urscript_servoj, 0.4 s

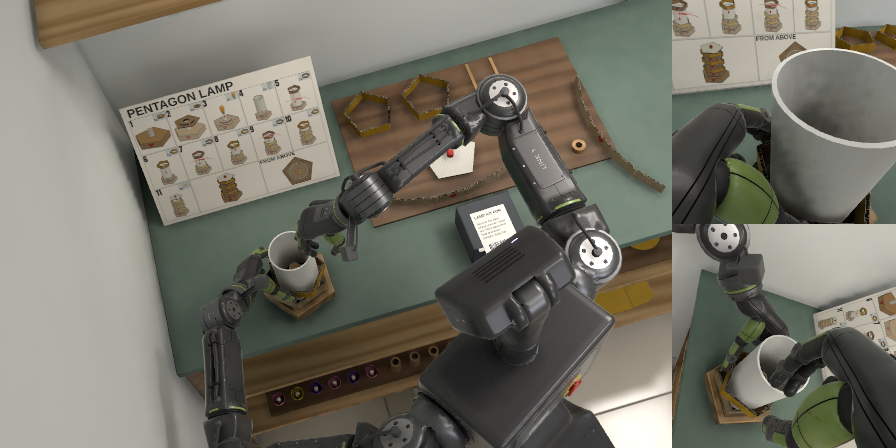R joints 102 24 -89 110 75 -70 57, 441 30 248, -5 0 -100, 83 55 -4, 24, tips 15 27 125, 24 66 125, 6 66 125, -10 40 66, -21 39 60. L joints 58 43 -68 85 100 -45 10, 529 87 85, -29 -56 -78, -89 46 0, 88, tips 15 5 125, 24 -99 125, 6 -97 125, -10 -41 62, -21 -39 57. Torso joints 391. Base. Camera -182 429 1740, 38 -27 -88, -71 -70 -9
servoj([1.7875, 0.4246, -1.5497, 1.9232, 1.3089, -1.2287, 1.0033]) # right
rq_move(191) # right
set_thumb([0.015, 0.027, 0.125]) # right
set_index([0.024, 0.066, 0.125]) # right
set_middle([0.006, 0.066, 0.125]) # right
set_ring([-0.010, 0.040, 0.066]) # right
set_little([-0.021, 0.039, 0.060]) # right
servoj([1.0208, 0.7424, -1.1782, 1.4815, 1.7433, -0.7860, 0.1790]) # left
rq_move(21) # left
set_thumb([0.015, 0.005, 0.125]) # left
set_index([0.024, -0.099, 0.125]) # left
set_middle([0.006, -0.097, 0.125]) # left
set_ring([-0.010, -0.041, 0.062]) # left
set_little([-0.021, -0.039, 0.057]) # left
set_torso([0.391])
set_base([0.000, 0.000, 0.0000])

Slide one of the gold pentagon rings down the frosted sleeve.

set_index([0.023, 0.067, 0.126]) # right
set_ring([-0.010, 0.040, 0.065]) # right
servoj([1.0213, 0.7428, -1.1787, 1.4830, 1.7405, -0.7843, 0.1818]) # left
rq_move(24) # left
set_thumb([0.014, 0.005, 0.125]) # left
set_index([0.024, -0.098, 0.125]) # left
set_middle([0.006, -0.096, 0.125]) # left
set_ring([-0.010, -0.041, 0.063]) # left
set_base([0.000, 0.000, -0.0001])
